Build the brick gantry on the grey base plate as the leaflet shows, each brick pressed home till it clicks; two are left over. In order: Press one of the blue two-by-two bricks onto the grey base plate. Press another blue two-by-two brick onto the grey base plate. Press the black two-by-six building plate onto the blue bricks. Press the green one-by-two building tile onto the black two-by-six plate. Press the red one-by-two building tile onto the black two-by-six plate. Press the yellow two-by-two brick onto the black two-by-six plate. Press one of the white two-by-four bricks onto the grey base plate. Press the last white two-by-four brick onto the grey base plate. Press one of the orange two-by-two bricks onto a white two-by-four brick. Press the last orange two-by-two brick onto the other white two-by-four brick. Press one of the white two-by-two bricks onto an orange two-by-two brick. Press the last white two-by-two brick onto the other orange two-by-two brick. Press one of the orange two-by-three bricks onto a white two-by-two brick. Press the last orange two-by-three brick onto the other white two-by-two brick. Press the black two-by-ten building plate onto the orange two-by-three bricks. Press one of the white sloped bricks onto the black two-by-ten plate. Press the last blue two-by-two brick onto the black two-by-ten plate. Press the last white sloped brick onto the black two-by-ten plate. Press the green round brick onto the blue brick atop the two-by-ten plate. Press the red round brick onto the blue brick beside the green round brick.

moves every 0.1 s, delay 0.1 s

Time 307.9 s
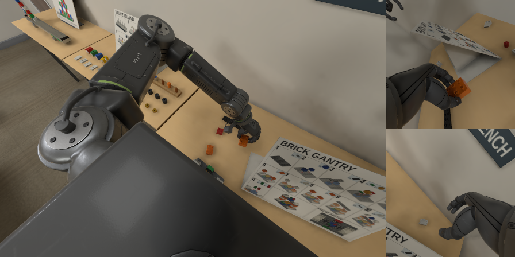C562 R630574277500600500546500589044t513511604i520567605m506567605r492534555l482533550e616543182 L552624303500600501411500546026t513483605i520445606m505444605r491464547l482465542e472547344

L477497466499539500500
L476498466499539501500t502477494
L476499466499539501500
L476500466499540501500
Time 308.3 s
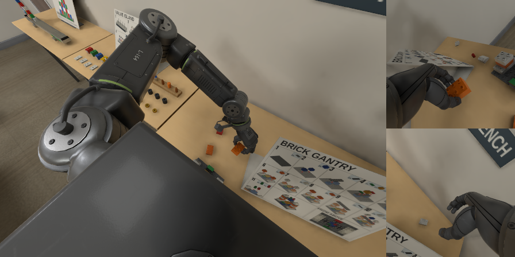C562 R630574277500600500546500589044t513511604i520567605m506567605r492534555l482533550e616543182 L544624292500600500439500579026t513483605i520445606m505444605r491464547l482465542e474549344

L476501466499540500500e515516496
L476502466499540500500e519513495
L476503466499539500500e524510493
L476505466500539500500
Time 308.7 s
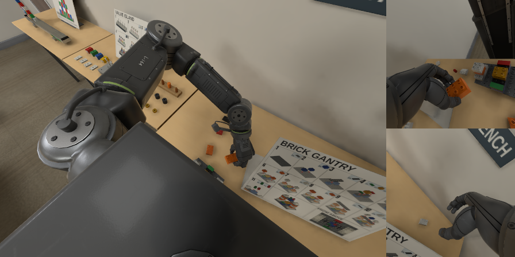C562 R630574277500600500546500589044t513511604i520567605m506567605r492534555l482533550e616543182 L536625280500600500485500599026t513483605i520445606m505444605r491464547l482465542e479554343

L476506467500539500500
L477508467500539500500
L477510468500538501500
L479513471500537501500e536512482
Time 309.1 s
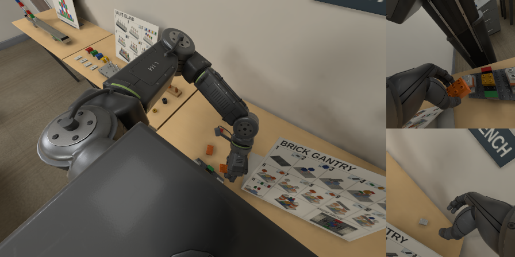C562 R630574277500600500546500589044t513511604i520567605m506567605r492534555l482533550e616543182 L529627269500600500529500596026t513483605i520445606m505444605r491464547l482465542e489557339

L481516474500535501500e536512480
L486518482500529500500
L491518488500521500500
L495515494500512500500
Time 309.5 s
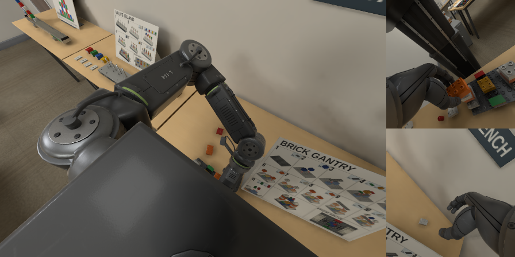C562 R629574277500600500546500589044t513511604i520567605m506567605r492534555l482533550e616543182 L524632263499600500558500582026t513483605i520445606m505444605r491464547l482465542e499561333

L497513498500506500500
L498509499
L498506500
Lt501477494
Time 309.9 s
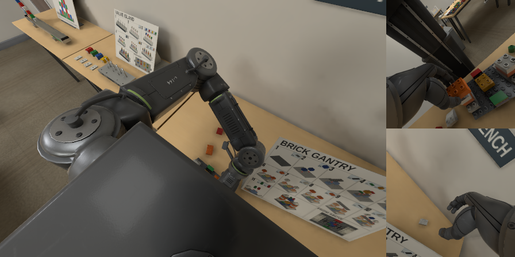C562 R629574277500600500546500589044t513511604i520567605m506567605r492534555l482533550e616543182 L524636262499600500564500577026t513483605i520445606m505444605r491464547l482465542e500564332

hold
hold
hold
hold
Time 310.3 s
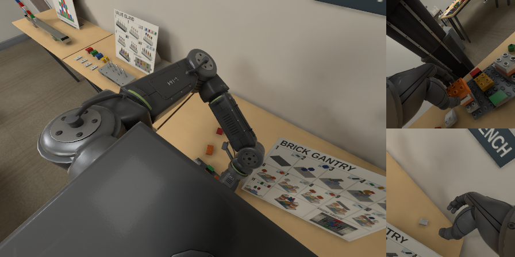C562 R629574277500600500546500589044t513511604i520567605m506567605r492534555l482533550e616543182 L523637262499600500564500577026t511483604i520445606m505444605r491464547l482465542e500564332

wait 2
L498502500501499500500
L498505500501498500500
L497506499501498500500
L498505499
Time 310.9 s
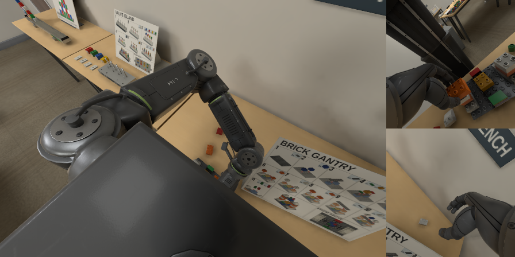C562 R629574277500600500546500589044t513511604i520567605m506567605r492534555l482533550e616543182 L523638262499600501563500578026t511483604i520445606m505444605r491464547l482465542e500565332

L498503500
L499502501
L500502500t504477494
L500501498
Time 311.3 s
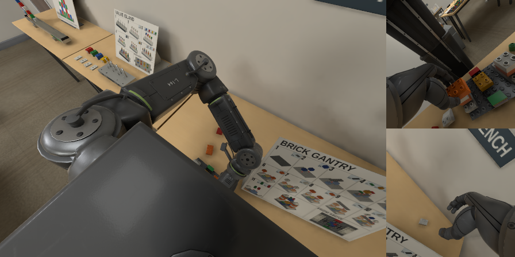C562 R629574277500600500546500589044t513511604i520567605m506567605r492534555l482533550e616543182 L523639262499600501562500578026t511483604i520445606m505444605r491464547l482465542e500565332

L499501497
L498501496
L496501498
L496501500
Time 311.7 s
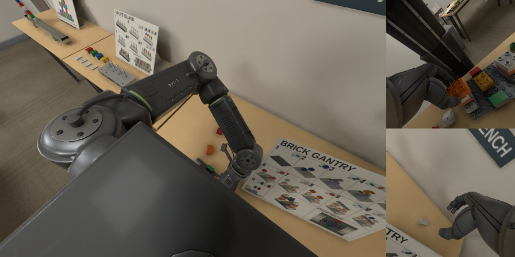C562 R629574277500600500546500589044t513511604i520567605m506567605r492534555l482533550e616543182 L523639261499600501563500578026t512483605i520445606m505444605r491464547l482465542e500566331

L497502501
L499502501
L500505501
L500507501
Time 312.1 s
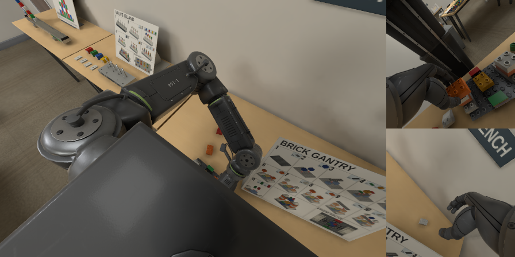C562 R629574277500600500546500589044t513511604i520567605m506567605r492534555l482533550e616543182 L523640262499600501563500578026t512483605i520445606m505444605r491464547l482465542e500566332

L499509501
L499510501
L499509501
hold
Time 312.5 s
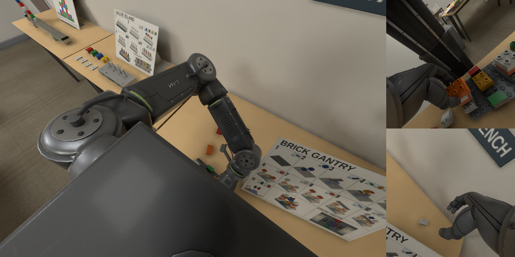C562 R630574277500600500546500589044t513511604i520567605m506567605r492534555l482533550e616543182 L523641262499600501563500578026t512483604i520445606m505444605r491464547l482465542e500567331

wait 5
L500502501t501488498i499506499m500504499
L500500501t500499500i500501500m500501500
Lt500501500i500499500m500499500
L499500500t500502500i500499500m500499500
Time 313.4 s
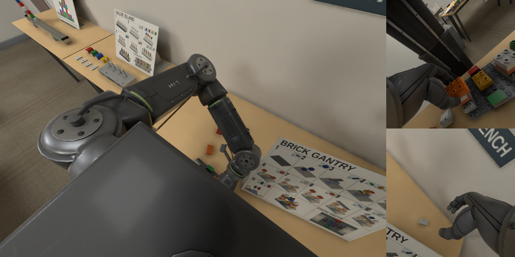C562 R630574277500600500546500589044t513511604i520567605m506567605r492534555l482533550e616543182 L523641262499600501563500578029t512485605i520443606m505443605r491464547l482465542e500567331

L499498500t500502500i500498500m500498500
L498495500t500503500i500498500m500497500
L498488500500497500500t501507500i500489499m500491500r500502502l500501503
L495482502500492500500t501510500i500485499m500487500r500502503
